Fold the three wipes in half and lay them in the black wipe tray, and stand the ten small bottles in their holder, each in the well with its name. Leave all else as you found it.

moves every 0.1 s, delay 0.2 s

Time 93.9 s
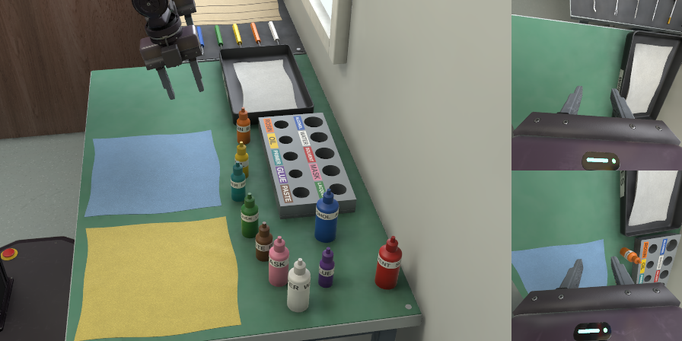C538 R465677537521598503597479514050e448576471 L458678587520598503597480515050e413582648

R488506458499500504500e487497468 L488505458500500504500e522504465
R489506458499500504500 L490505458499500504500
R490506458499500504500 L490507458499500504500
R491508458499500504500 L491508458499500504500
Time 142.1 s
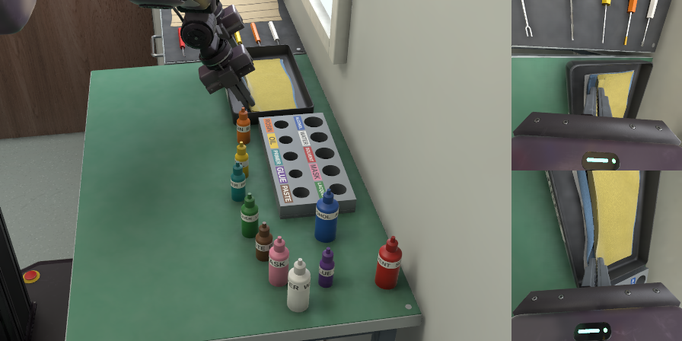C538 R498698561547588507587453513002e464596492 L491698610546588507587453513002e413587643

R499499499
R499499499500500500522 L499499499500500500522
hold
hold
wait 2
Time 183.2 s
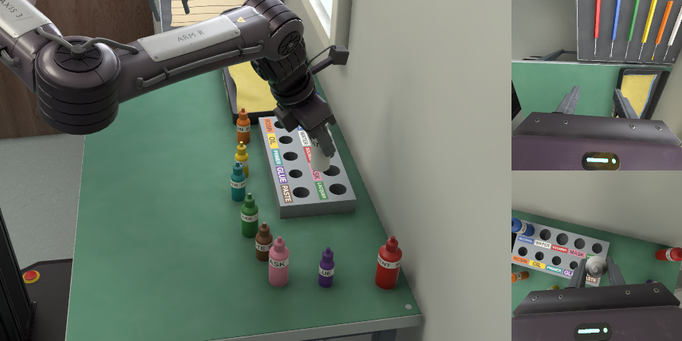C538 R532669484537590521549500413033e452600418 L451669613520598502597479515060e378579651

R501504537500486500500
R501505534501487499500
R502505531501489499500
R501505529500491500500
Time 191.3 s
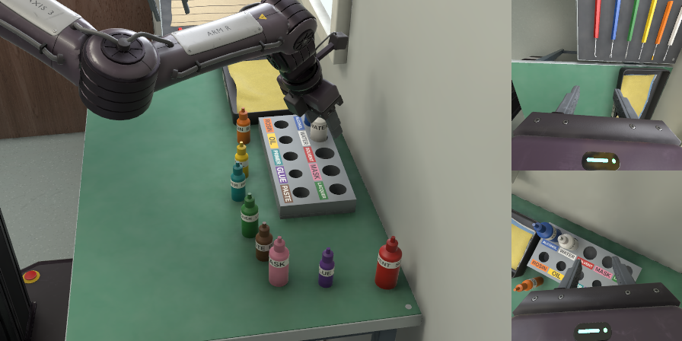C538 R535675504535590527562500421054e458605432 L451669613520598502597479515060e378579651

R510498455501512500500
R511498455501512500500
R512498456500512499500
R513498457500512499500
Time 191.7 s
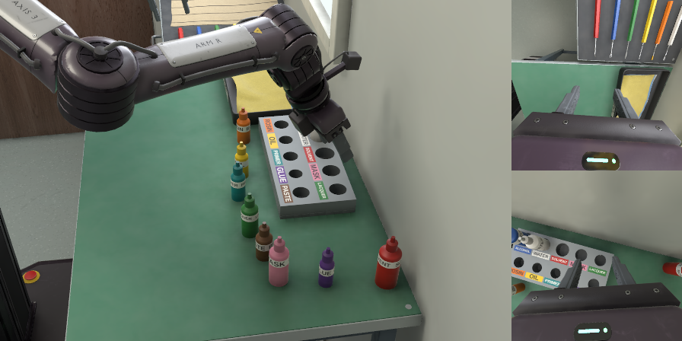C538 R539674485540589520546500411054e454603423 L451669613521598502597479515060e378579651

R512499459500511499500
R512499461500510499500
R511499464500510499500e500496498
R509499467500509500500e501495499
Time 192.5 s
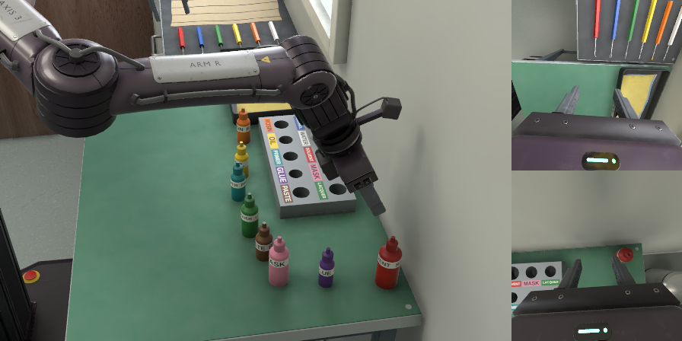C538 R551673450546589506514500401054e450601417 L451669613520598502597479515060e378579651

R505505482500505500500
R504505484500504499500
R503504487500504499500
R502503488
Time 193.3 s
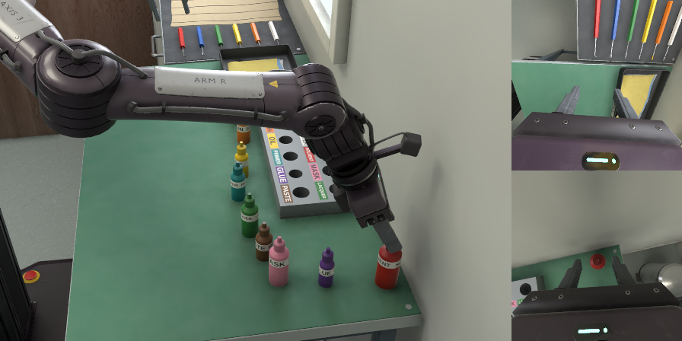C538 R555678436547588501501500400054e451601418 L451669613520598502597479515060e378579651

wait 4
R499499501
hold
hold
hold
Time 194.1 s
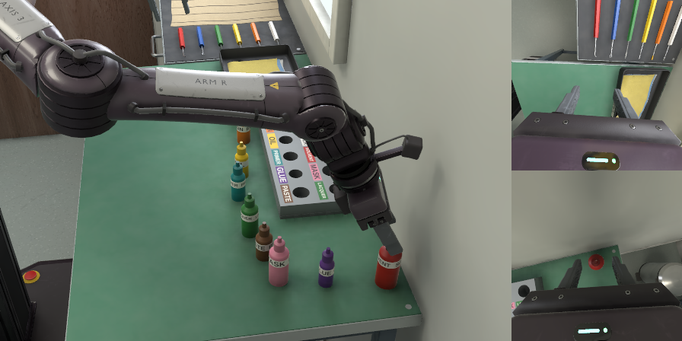C538 R556678436547588501501500400054e451601418 L451669613520598502597479515060e378579651

R499504500
R499509500
R499512501
R500514500
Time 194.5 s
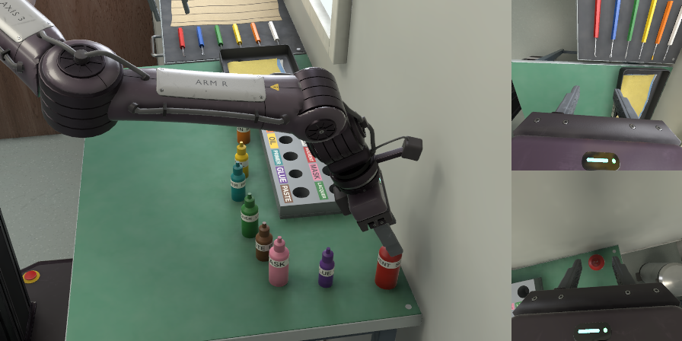C538 R556680436547588501501500400054e451602419 L451669613520598502597479515060e378579651

R501515500
R500515500
R500514500
R500513499
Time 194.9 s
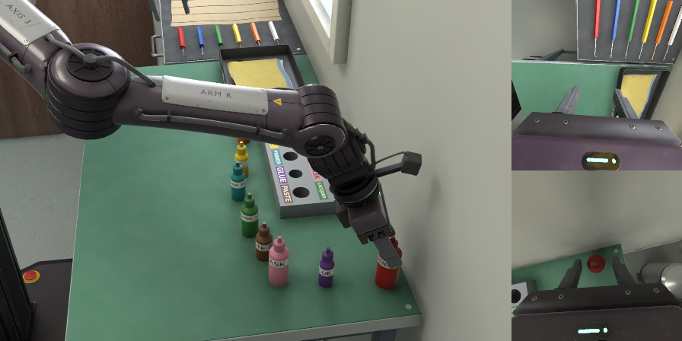C538 R556686436547588501501500400054e452604421 L451669613520598502597479515060e378579651

R500511500
R499508500
R499506500
R499504500
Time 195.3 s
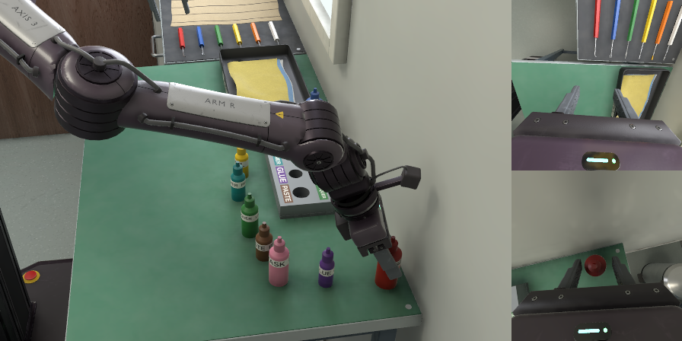C538 R557691436547588501501500400054e453607424 L451669613520598502597479515060e378579651

hold
hold
hold
R499499499500500500496
hold
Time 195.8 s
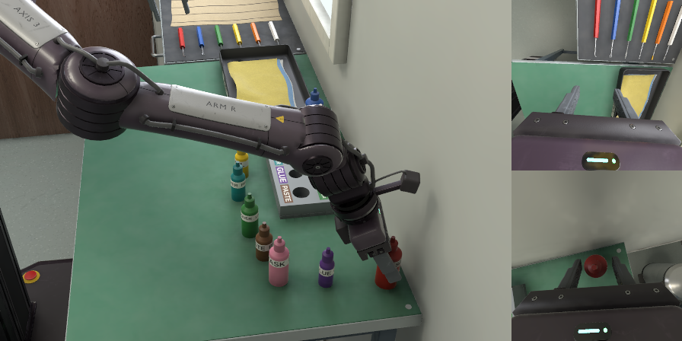C538 R557693436547588501501500400054e453608425 L451669613520598502597479515060e378579651

hold
R498499501500500500496
hold
R498499500500500499496
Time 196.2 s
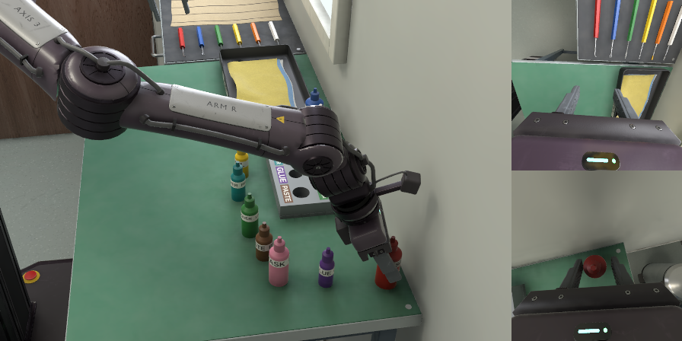C538 R557693436547588501501500400047e454608426 L451669613520598502597479515060e378579651

hold
R499499499500500500496
hold
R499499500500500500496
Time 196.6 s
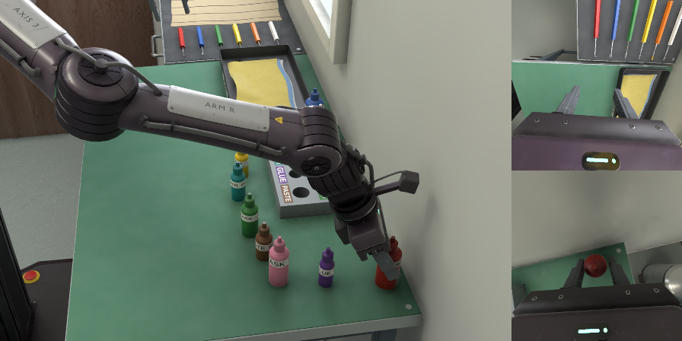C538 R557693436547588501501500400039e453608425 L451669613520598502597479515060e378579651

hold
R498499500500500500496
hold
hold
hold
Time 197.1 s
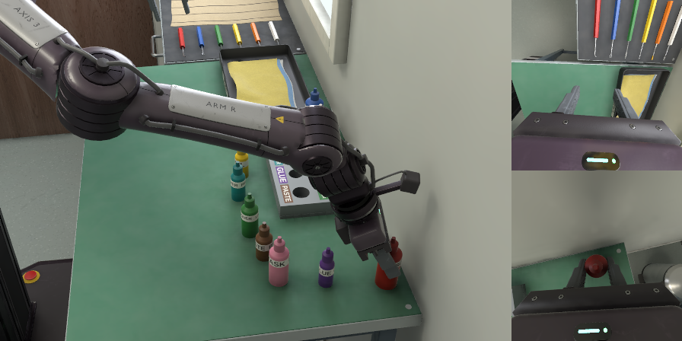C538 R557693436547588501501500400035e453608425 L451669613520598502597479515060e378579651

hold
R498494500
R498489500
R499486500
R499484500
R499482500
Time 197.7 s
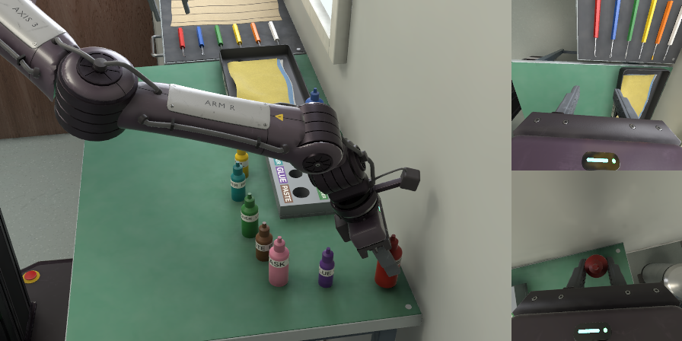C538 R557691436547588500501500400035e453607424 L451669613520598502597479515060e378579651

R499480501
R497481506500498500500e501491496
R495482510500496500500
R492485517500494500500
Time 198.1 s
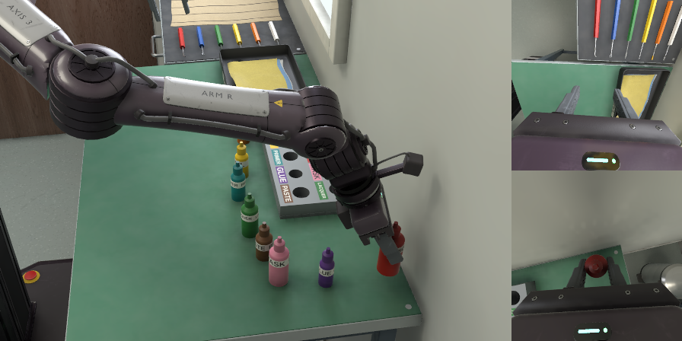C538 R557683436547588501501500400035e452603421 L451669613520598502597479515060e378579651

R490489524500491500500
R489493528500489500500
R489494530501488500500
R488496532501487500500
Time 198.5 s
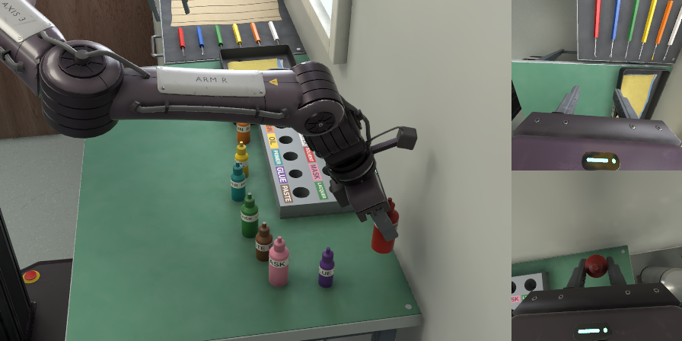C538 R554678443547588505510500401035e451602418 L451669613520598502597479515060e378579651

R487497534500487500500
R486497537500485500500
R486497538500484500500
R486498539500484500500e506499507
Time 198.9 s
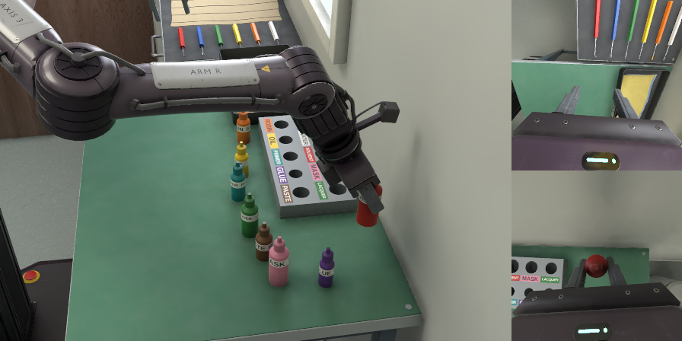C538 R549676457545588514529500404035e450602418 L451669613520598502597479515060e378579651

R486498539500484500500e507498508
R488497538501485500500
R489498537501486500500
R491498535500487500500
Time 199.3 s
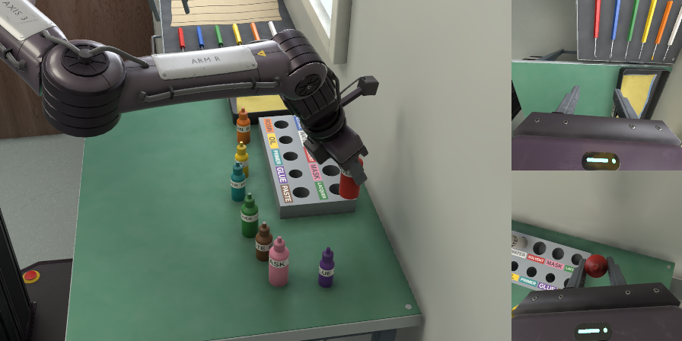C538 R543676474540588524552500414035e452602420 L451669613521598502597479515060e378579651

R492499534500488500500
R493500532500489500500
R494501529500489500500
R495502526500491500500
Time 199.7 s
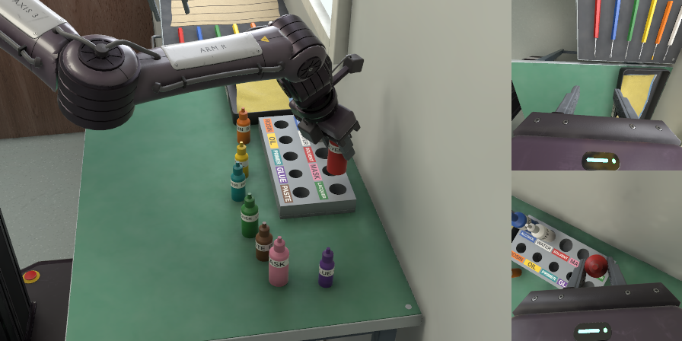C538 R539675490534588532568500427035e455603425 L451669613520598502597479515060e378579651

R495503524500492500500
R496504522501494499500
R497504520501496499500
R497505516500498500500
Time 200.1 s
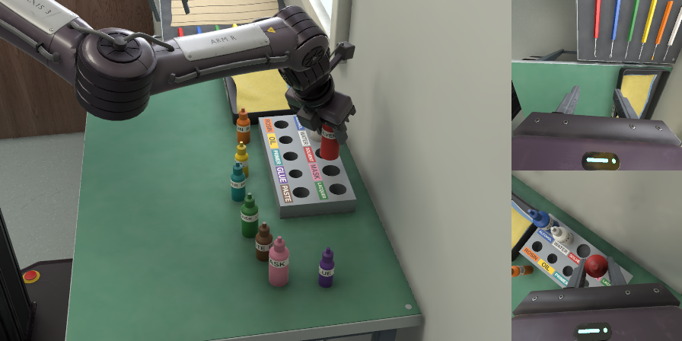C538 R537677504529588537579500438035e459605433 L451669613520598502597479515060e378579651

R498506514
R499507511
R499508508
R499507506
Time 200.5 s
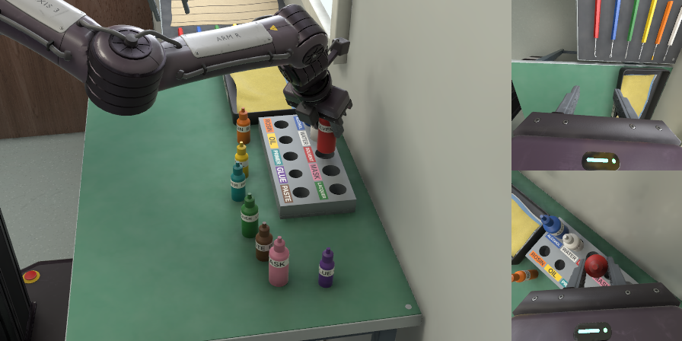C538 R536680511528588538580500440035e461606438 L451669613520598502597479515060e378579651

R499506504
R499504503
R499502502
hold
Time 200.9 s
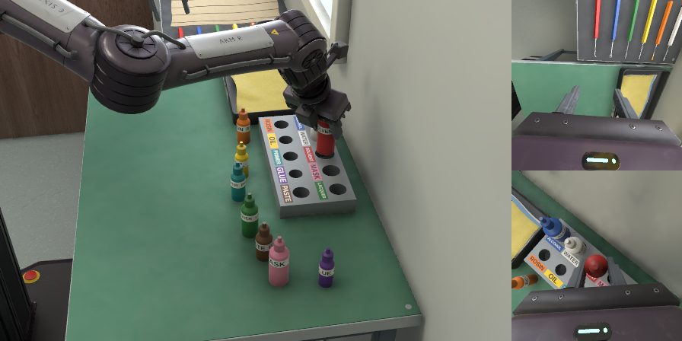C538 R537683514528588538580500440035e461607440 L451669613520598502597479515060e378579651

hold
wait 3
R499499498
hold
R499499498
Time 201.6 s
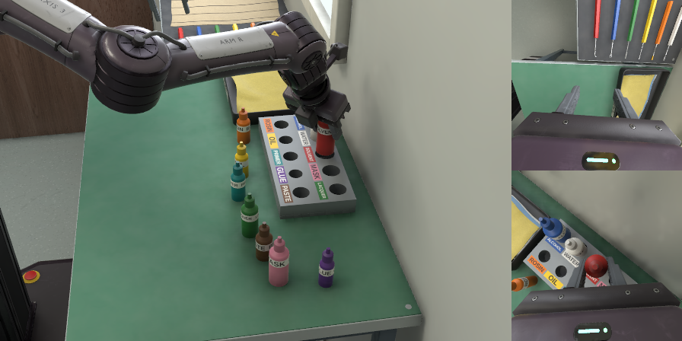C538 R537684515528588538580500440035e461608440 L451669613520598502597479515060e378579651

hold
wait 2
R499501500
R499502500
R499502500
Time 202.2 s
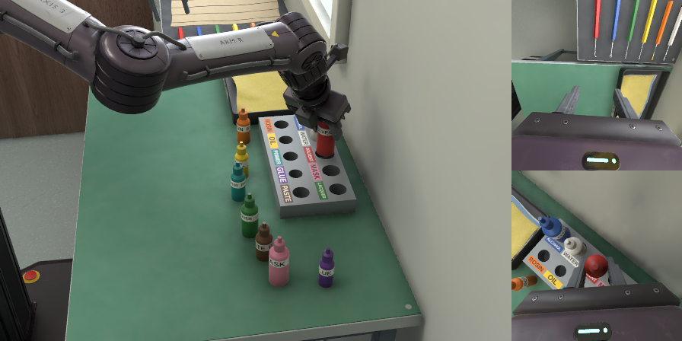C538 R537684514528588538580500440035e461608440 L451669613520598502597479515060e378579651

R499502499
R499502499e503497504
R499503499
R499503499
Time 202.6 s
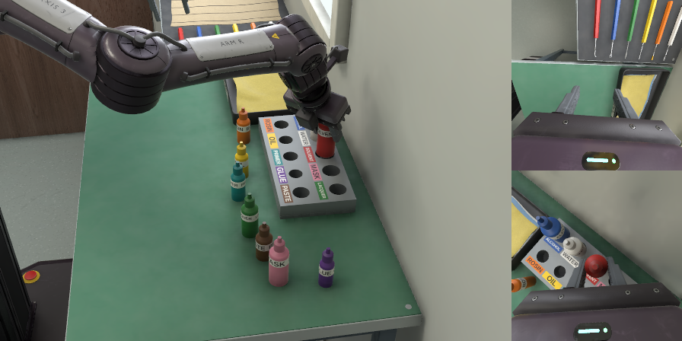C538 R537685514528588538580500440035e461608441 L451669613520598502597479515060e378579651

R498505499
R498505499
R499505499
R499504499
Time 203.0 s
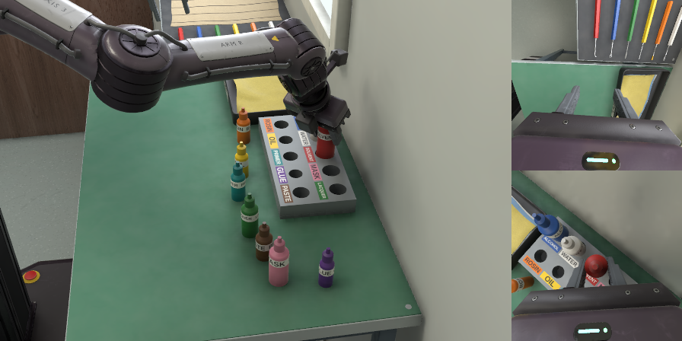C538 R537687514528588538580500440035e461608441 L451669613520598502597479515060e378579651

R499504499
R499504499
R499504499
R499504499
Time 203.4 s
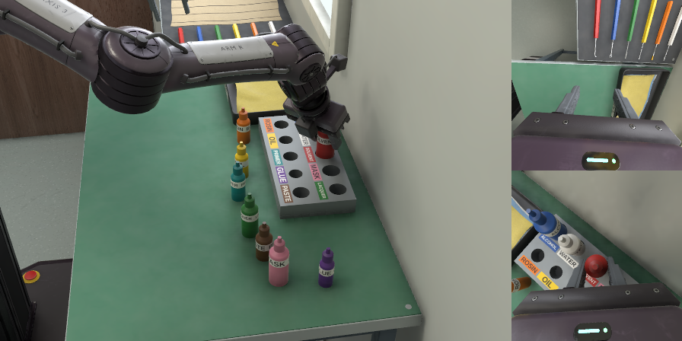C538 R537690514528588538580500440035e461609442 L451669613520598502597479515060e378579651

R499504499
hold
hold
hold
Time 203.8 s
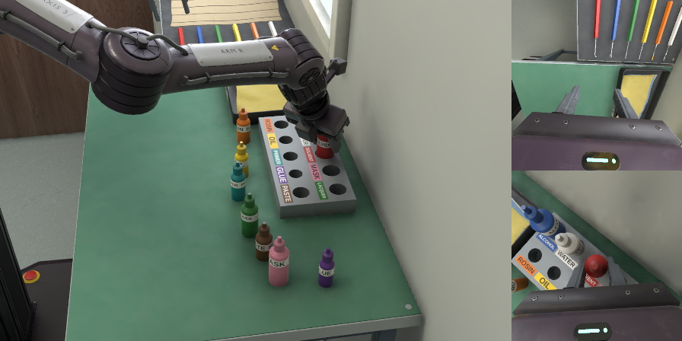C538 R537691515528588538580500440035e461610443 L451669613521598502597479515060e378579651

R500499499
hold
hold
R499500499
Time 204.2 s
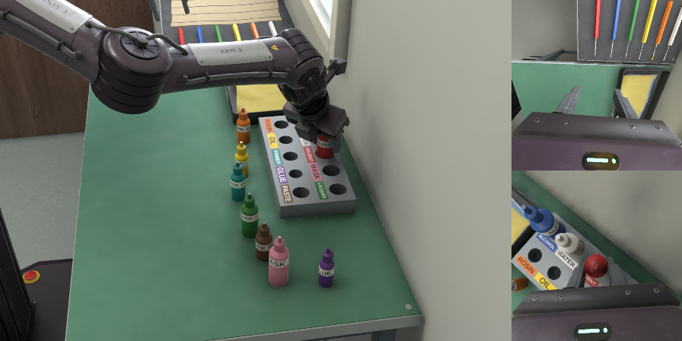C538 R537691515528588538580500440035e461610443 L451669613521598502597479515060e378579651

R499499499
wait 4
R499499499500500500510
R499499499500500500509
hold
hold
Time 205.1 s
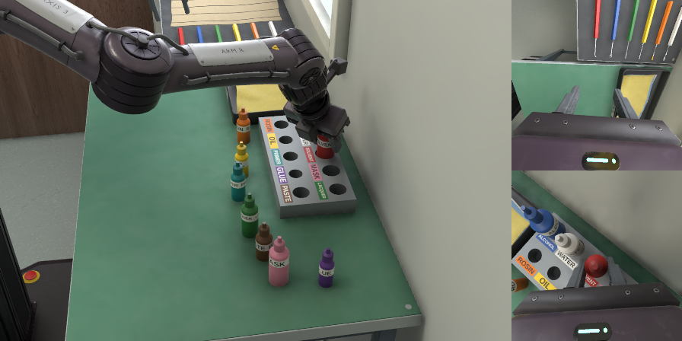C538 R537691515528588538580500440035e461610443 L451669613520598502597479515060e378579651

hold
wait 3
R497497498
R496495497
R496492495
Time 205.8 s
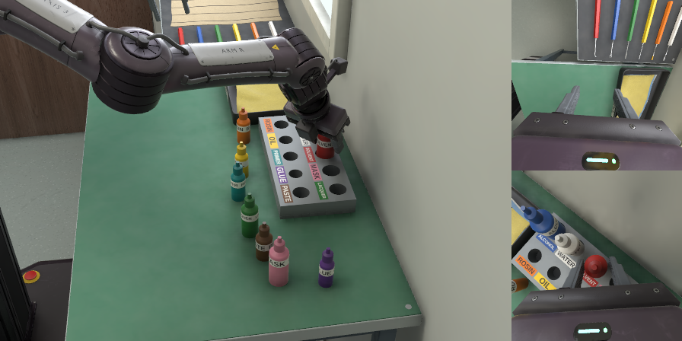C538 R537691515528588538580500440044e461610442 L451669613520598502597479515060e378579651

R496488495
R496485495
R496484495
R496484495
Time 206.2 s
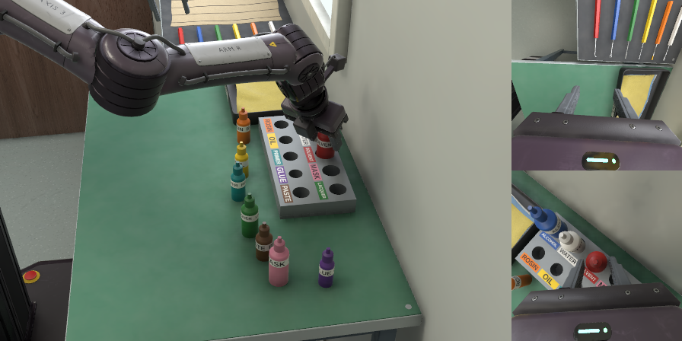C538 R536688513528588538580500440044e460609440 L451669613520598502597479515060e378579651

R496485494
R496490496
hold
hold
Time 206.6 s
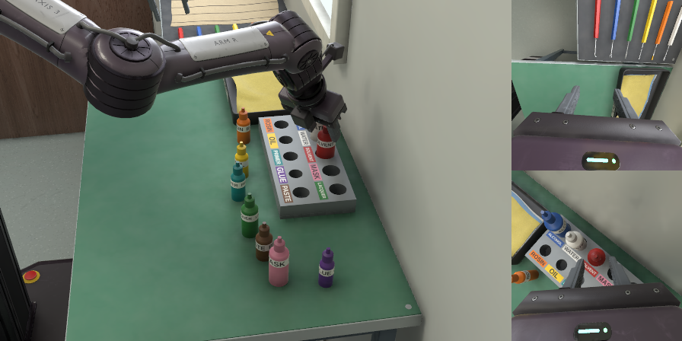C538 R534681511528588538580500440044e460607436 L451669613520598502597479515060e378579651

hold
hold
R497497495500504500506
R495493489500507500500
R494492486500509500500
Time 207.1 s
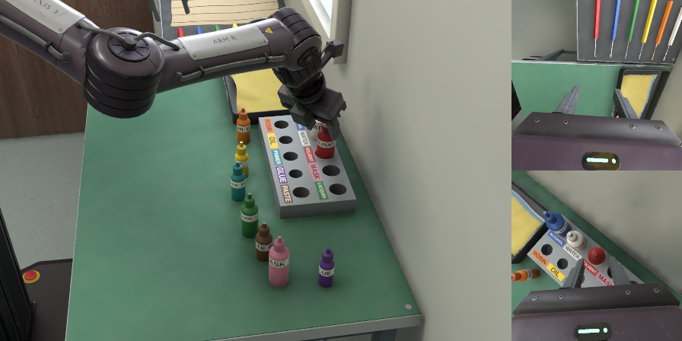C538 R534680511528588538580500440044e459606434 L451669613520598502597479515060e378579651

R495492484500511500500
R494492482500512501500
R493491481500513501500
R492492478500514501500
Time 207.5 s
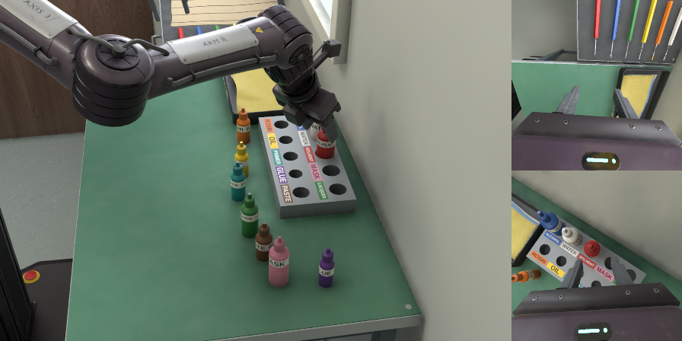C538 R532677505533588533570500428050e456606428 L451669613521598502597479515060e378579651

R492492476500515500500
R491493474500515500500
R490495471500516501500e491495486
R490496469500517501500
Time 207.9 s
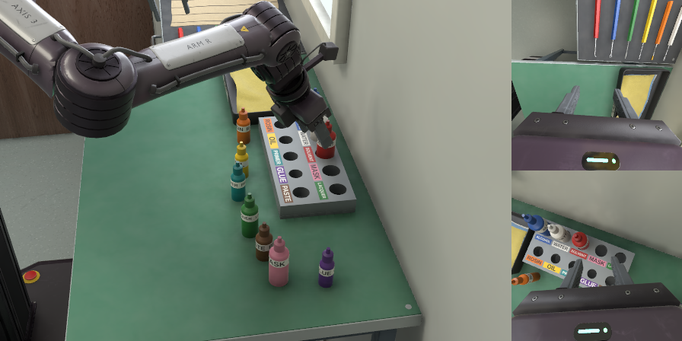C538 R530674496538589526555501416050e452606423 L451669613520598502597479515060e378579651

R490497468500517501500
R490497467500517501500
R490498466499517501500
R490498465499517501500
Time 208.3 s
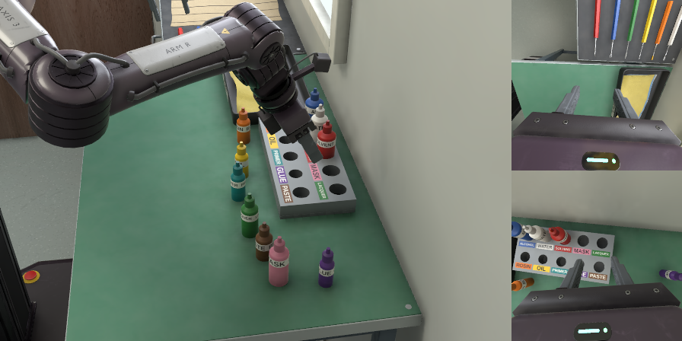C538 R526672483543589516532501405050e447604415 L451669613520598502597479515060e378579651

R489498465500517501500
R489498465500516501500
R489499466499515501500
R490499468500514500500
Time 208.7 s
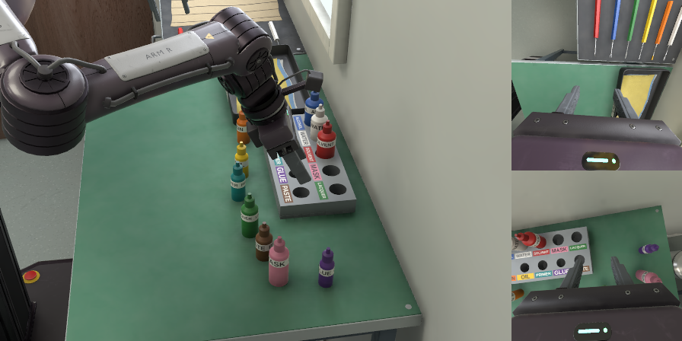C538 R521671466544590502503501400050e440601408 L451669613520598502597479515060e378579651

R490498469500513500500
R489500471500511501500
R490502474500510501500
R491505477499509500500e493495494
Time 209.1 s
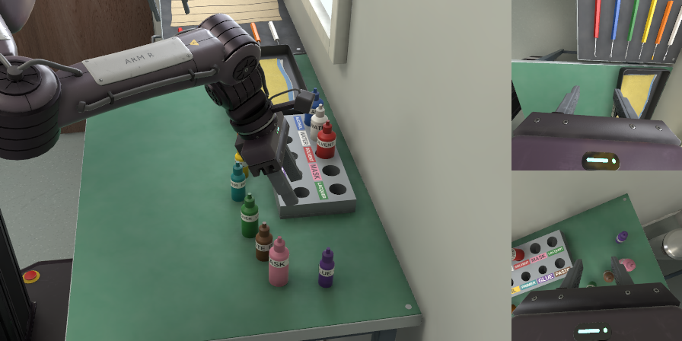C538 R517671452543590493482501402050e435599403 L451669613520598502597479515060e378579651

R492508480499508500500e495495495
R493509483500506500500
R494509486500505500500
R495508489500504500500
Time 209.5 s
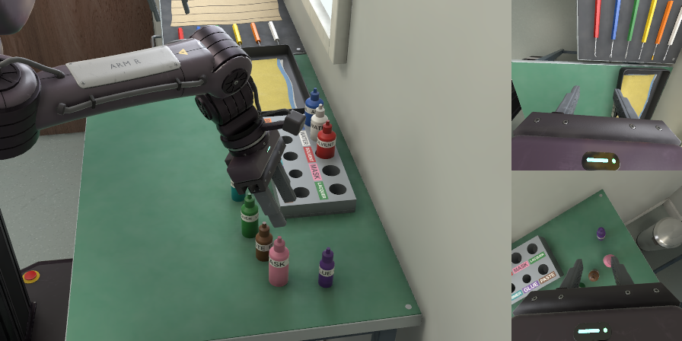C538 R514674443541590488470500404050e432597401 L451669613520598502597479515060e378579651

R495507490500503500500
R496505493500502500500
R497503495
R498501497500501500500
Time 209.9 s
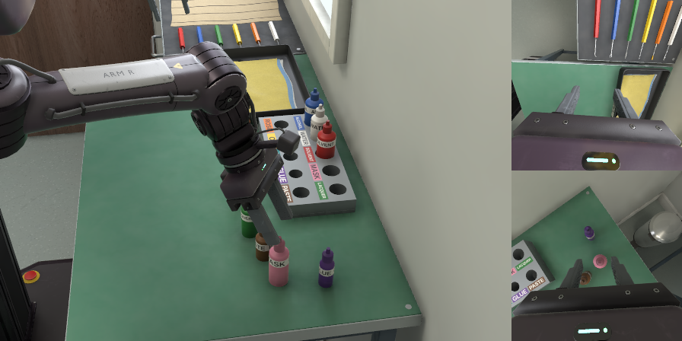C538 R512677438540590485464500407050e430596399 L451669613520598502597479515060e378579651

hold
hold
hold
hold
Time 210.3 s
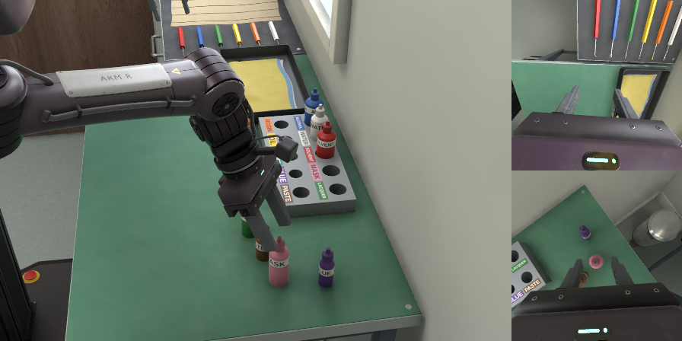C538 R512679436540590484463500407050e429596399 L451669613520598502597479515060e378579651

R499499501
R499499502
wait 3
R500504500
R500509499
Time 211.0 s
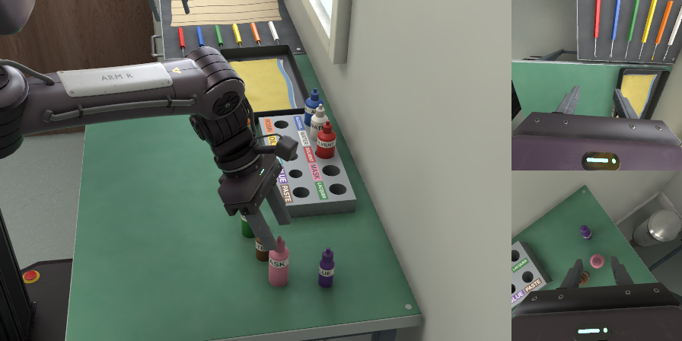C538 R512678437540590484463500407050e429596399 L451669613520598502597479515060e378579651

R500513499
R500514499
R500516499
R500516500
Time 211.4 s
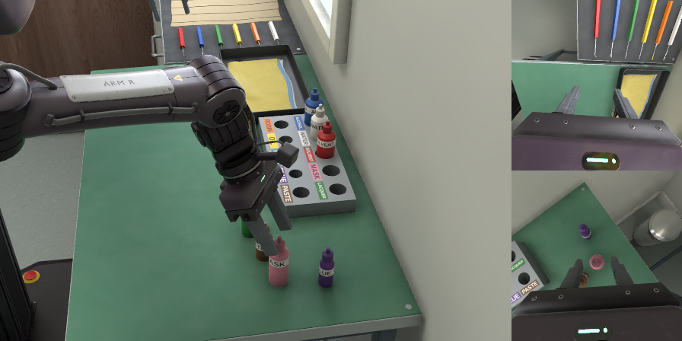C538 R512682437540590485463500407050e430598400 L451669613520598502597479515060e378579651

R500514500
R500513500
R500511499
R500508499
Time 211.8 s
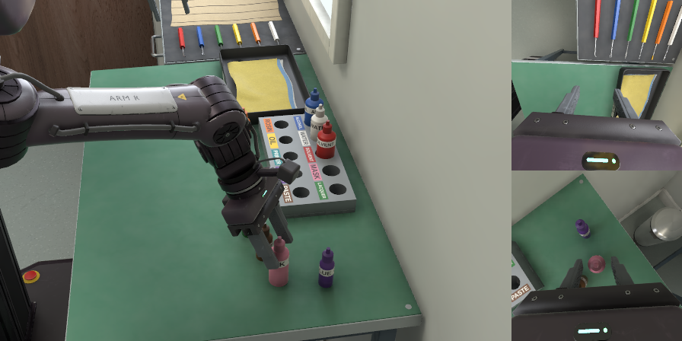C538 R513690436540591485463500407050e430601401 L451669613520598502597479515060e378579651

R499506499
R499505500
hold
hold
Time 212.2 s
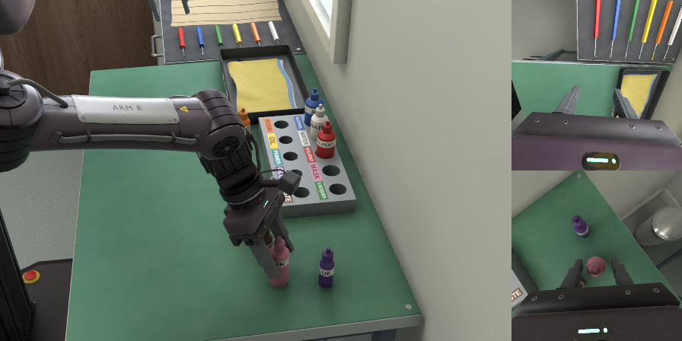C538 R513694436540591484463500407050e430602402 L451669613520598502597479515060e378579651

hold
R499499500500500500496
hold
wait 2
R499499500500500500496
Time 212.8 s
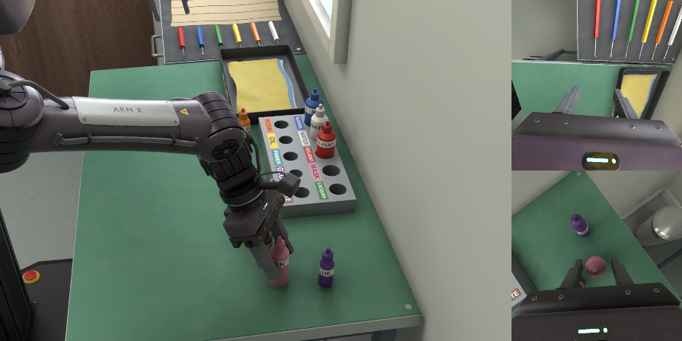C538 R513694436540591484463500407046e431602402 L451669613520598502597479515060e378579651

hold
R499499500500500500496
hold
R499500500500500500496
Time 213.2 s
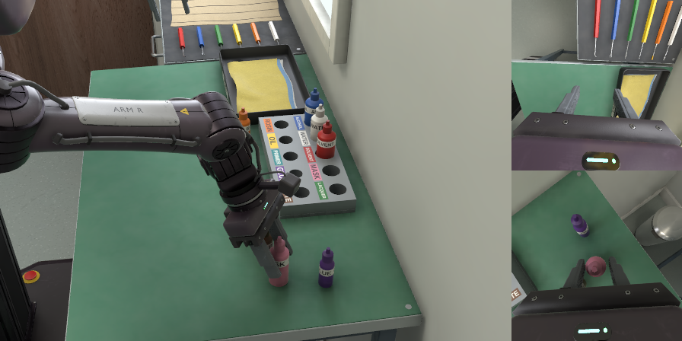C538 R513694436539591484463500407042e431602402 L451669613520598502597479515060e378579651

hold
R499499500500500500496
hold
R500499500500500500496
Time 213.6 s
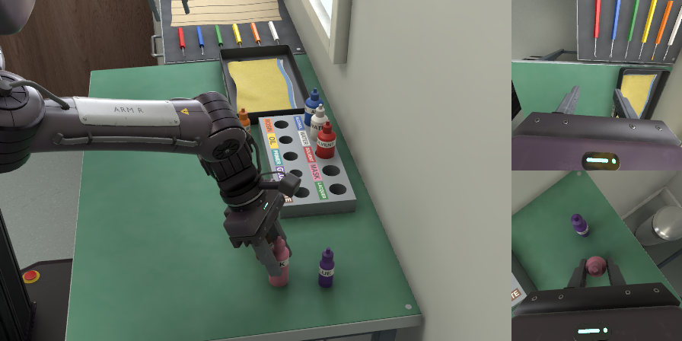C538 R513694436539591484463500407034e431602402 L451669613520598502597479515060e378579651

hold
R499499500
hold
hold
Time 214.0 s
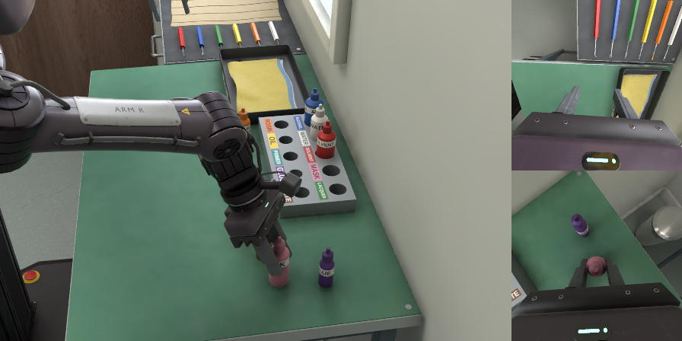C538 R513694436539591484463500407031e431602402 L451669613520598502597479515060e378579651

R499495499
R499490499
R499486500
R499484501
R499482500
